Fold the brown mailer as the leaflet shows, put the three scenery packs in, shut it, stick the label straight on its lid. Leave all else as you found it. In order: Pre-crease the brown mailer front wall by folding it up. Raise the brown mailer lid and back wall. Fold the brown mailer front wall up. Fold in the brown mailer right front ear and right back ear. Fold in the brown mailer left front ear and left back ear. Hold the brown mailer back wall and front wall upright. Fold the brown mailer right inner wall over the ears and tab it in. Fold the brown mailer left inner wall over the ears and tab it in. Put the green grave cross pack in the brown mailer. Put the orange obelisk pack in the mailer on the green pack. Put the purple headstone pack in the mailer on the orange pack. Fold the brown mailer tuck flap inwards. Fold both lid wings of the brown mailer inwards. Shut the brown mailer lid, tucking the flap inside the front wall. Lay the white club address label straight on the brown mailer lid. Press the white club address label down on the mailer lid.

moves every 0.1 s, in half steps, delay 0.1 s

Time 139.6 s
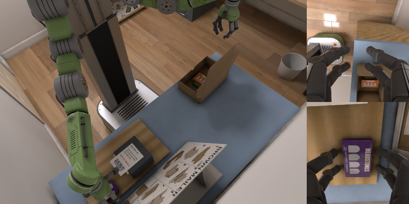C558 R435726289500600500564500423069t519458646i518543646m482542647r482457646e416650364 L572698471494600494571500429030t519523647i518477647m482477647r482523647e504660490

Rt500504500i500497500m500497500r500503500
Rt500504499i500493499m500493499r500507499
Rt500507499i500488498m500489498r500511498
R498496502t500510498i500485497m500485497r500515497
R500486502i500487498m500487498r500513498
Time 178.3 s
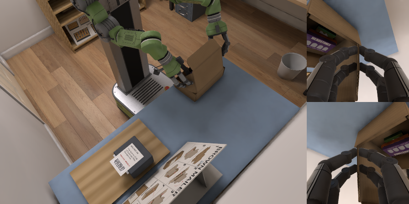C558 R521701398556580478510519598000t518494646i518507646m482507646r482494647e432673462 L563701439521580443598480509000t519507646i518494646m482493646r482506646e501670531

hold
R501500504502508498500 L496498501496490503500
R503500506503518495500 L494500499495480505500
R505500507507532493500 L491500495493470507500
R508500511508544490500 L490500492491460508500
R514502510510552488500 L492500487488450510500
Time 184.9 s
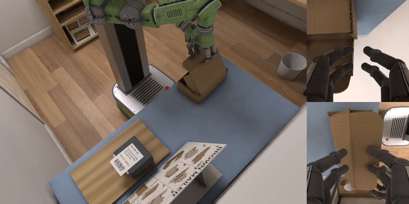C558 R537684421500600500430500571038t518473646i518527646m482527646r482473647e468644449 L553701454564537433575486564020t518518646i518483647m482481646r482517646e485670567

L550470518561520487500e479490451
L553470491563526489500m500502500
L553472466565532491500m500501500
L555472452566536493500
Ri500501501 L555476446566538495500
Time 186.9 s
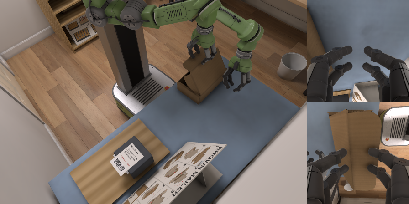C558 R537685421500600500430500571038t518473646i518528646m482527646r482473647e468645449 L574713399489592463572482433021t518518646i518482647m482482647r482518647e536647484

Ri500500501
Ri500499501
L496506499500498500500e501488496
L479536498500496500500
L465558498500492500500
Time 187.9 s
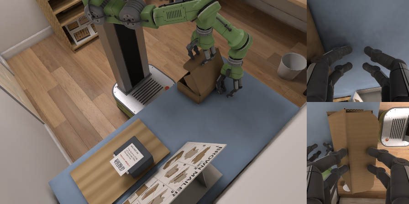C558 R536688421500600500429500571037t518473646i518526647m482527646r482473647e467645450 L569725400490592462575482436021t518518646i518482647m482482647r482518647e532652486

R496522503492500491500
R495526505490500490500i500501500
R491528508488500488500 L498498502
R490528510485500486500
R490530510485500484500i500499500r500501500
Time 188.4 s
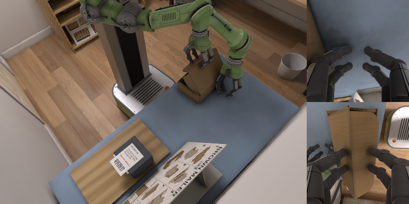C558 R536694422509599491430513570040t518473646i518529647m482528646r482473647e461654454 L568725400490592462574482436020t518518646i518482647m482482646r482518647e532652486

R490532510483500483500i500498500
R490532512478500479500
R490530510478500479500
R491528508483500483500i500497500m500498501
R495518505490500490500
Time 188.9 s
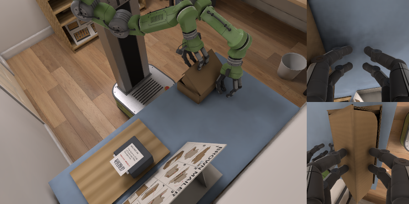C558 R534701424525594476434535566039t518473646i518528647m482528646r482473647e448666460 L568725400490592462575482436020t518518646i518482647m482483646r482518647e532652486

hold
Ri500497499m500497500
hold
hold
R500510500495500495500
R498518500490500490500
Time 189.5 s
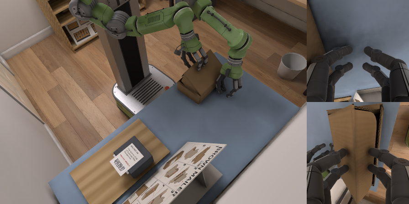C558 R534702424527593474434537565039t518473647i518527647m482528647r482473647e445667461 L568725400490592462575482436020t518518646i518482647m482483646r482518647e532652486

R496524503488500488500i500497500 Li500499499m500498500
R495522505486500488500 Lm500498501
R493520505485500486500m500497500
R493518505488500488500m500497499
R495510505502500502500 Li500497501m500499500
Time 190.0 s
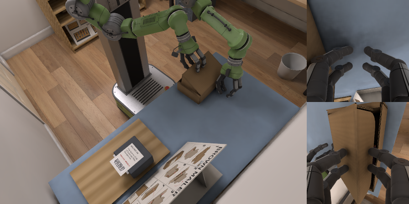C558 R533707425536586464439551560038t518473647i518527647m482527647r482473647e436673464 L569725400490592462574482436019t518518646i518483646m482481647r482518647e532652486

R499500504520502521500m500498499
R500496502534502533500t500502500 Li500497501
R500496502539500538500
R496502503532498533500i500500499m500499500r500502500
R495512505525500524500t500502500i500502500m500501500r500503499 Lm500501500
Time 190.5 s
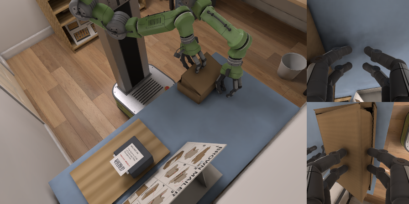C558 R532707426514598486430520569036t518473647i518525646m482525646r482471647e451664458 L569725400490592462575482436022t518518646i518481646m482481647r482518647e532652486

R493518505515500516500t500502500 Li500501500
R493520505510500508500t500501500r500504499
R493518505t500499500r500504500
R494516503502500502500
R496512503
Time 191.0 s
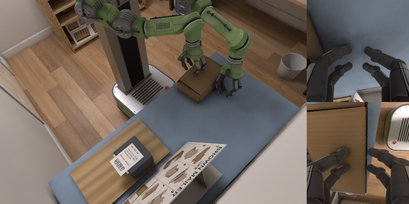C558 R530711427507600494429509570038t518473647i518527646m482526646r482473646e455663457 L568725400490592462575482436021t518518646i518482646m482482647r482518647e532652486

R498510502r500503500
R498510502
R498510502
hold
hold
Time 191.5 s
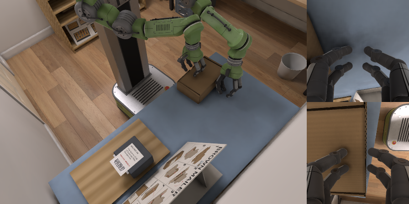C558 R530714427507600494429509570038t518473647i518527646m482526646r482473646e454663457 L568725400490592462575482436021t518518646i518482646m482482647r482518647e532652486

hold
R498492502 L502486498
R496482501t500503500i500497500m500498500r500504500 L508470497
R493468497495500495500t500504499i500495499m500496499r500505499 L515436503
R487460494488500490500t500512497i500484496m500485496r500514496 L522406519
R483458495485500486500t500501500i500499500m500500501r500501500 L525394538
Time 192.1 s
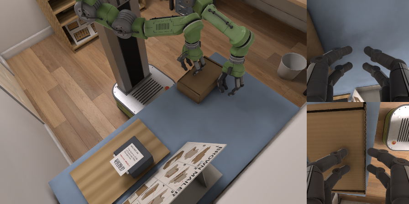C558 R530710426509599492430512570031t518476646i518523646m482524646r482478646e452663458 L571716400490592462575481436021t518518646i518482646m482482647r482518647e532648487

R483458495485500486500t500506499i500492498m500492499r500508498 L524404557498500500500
R484460493485500486500t500496501i500506502m500505502r500493502 L522428579494500503500
R484460493485500486500 L522452600495498505500
R484462493485500486500t500496501 L524468612495498505500
R484460493486500488500 L522470614493500505500
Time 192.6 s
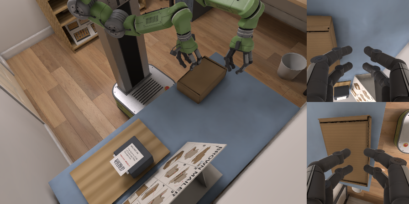C558 R526699424521595479432530567027t518478646i518521646m482521646r482479646e443665461 L577697418489590458576480438021t518518646i518482646m482482647r482518647e530648503

R484460493488500488500 L520470612493500505500
R484464493488500488500 L518472604494500503500
R489478494490500492500 L512482567496500503500
L503494528
R498500498
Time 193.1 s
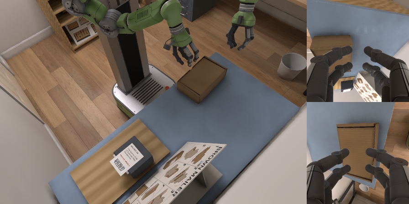C558 R523691422530590470436543563029t518477646i518523646m482522646r482477646e438666463 L581691441487587453576478439021t518518646i518482646m482482647r482518647e527649515

hold
hold
hold
R495498505
L496496503
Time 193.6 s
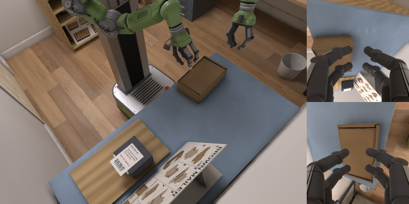C558 R523691421530591470435542564029t518477646i518523646m482522646r482477646e437666463 L581691441487587453576479439021t518518646i518482646m482482647r482518647e527648515

hold
hold
hold
B501497500
B504488501
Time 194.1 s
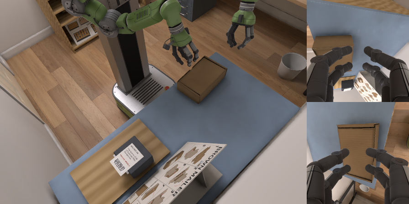C558 R523691422530591470435542564029t518477646i518523646m482522646r482477646e437666463 L581691442487587453576479439021t518518646i518482646m482482647r482518647e527648515

B508475502
B512462503
B516452503
B519444504
B520439504
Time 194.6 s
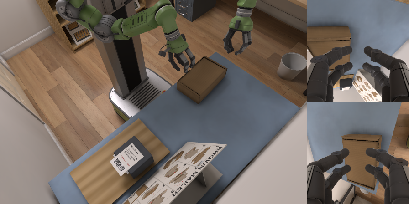C558 R516691407530591470435542563029t518477646i518523646m482522646r482477646e428666444 L574691427487587453577479440021t518518646i518482646m482482647r482518647e518648496

B520438505
R501496506500500500500 B520441505
B518448504
B515456503
R501500506 L501500508 B511466502
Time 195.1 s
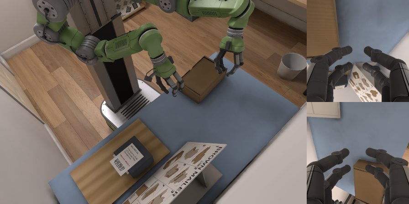C558 R503691378531591471434542562029t518477646i518523646m482522646r482477646e416666416 L561691399488588453578479441021t518518646i518482646m482482647r482518647e504648470

B507478502
hold
hold
hold
hold
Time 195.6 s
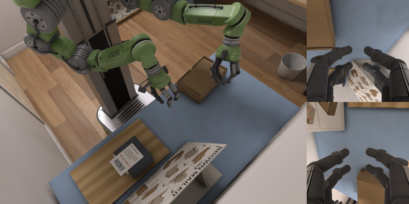C558 R500691373531591471434542562029t518477646i518523646m482522646r482477646e413666411 L558691394488587453578479441021t518518646i518482646m482482647r482518647e501648466

hold
hold
hold
hold
hold
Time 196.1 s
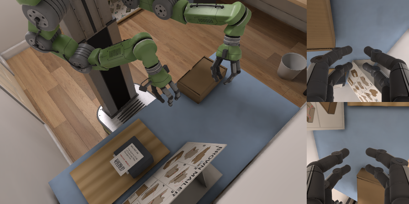C558 R500691372531591471434542562029t518477646i518523646m482522646r482477646e413666411 L558691393488587453578479441021t518518646i518482646m482482647r482518647e501648465

hold
R497498494504504497500
R484500454518520489500t500502500i500497500m500498500r500502500
R468500412535536480500t500507498i500490497m500490497r500510497
R460498389545546476500t500502499i500497499m500497499r500503499
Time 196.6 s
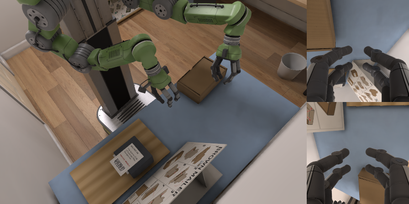C558 R498691366533591476442539571027t518478646i518521646m482522646r482478646e413665409 L558691394488587453578479441021t518518646i518482646m482482647r482518647e502648465

R458496388547548478500t500499501i500502501m500502501r500499501
R448498399550548481500i500505502m500505502
R434498414550548485500
R417498431551548489500e490482457
R407498443552548493500e487482460 Le502502500
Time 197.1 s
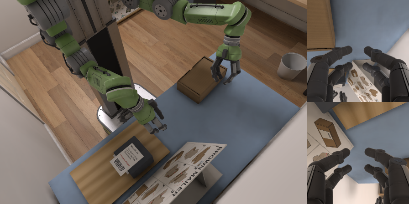C558 R483691339544590504488502599027t518478647i518521647m482521647r482479647e414659398 L558691394488587453578479441021t518518646i518482646m482482647r482518647e501648466

R403500446554546495500
R407500443555546499500e488472441
R412502438555544503500
R417502433556542506500
R423512430556540508500
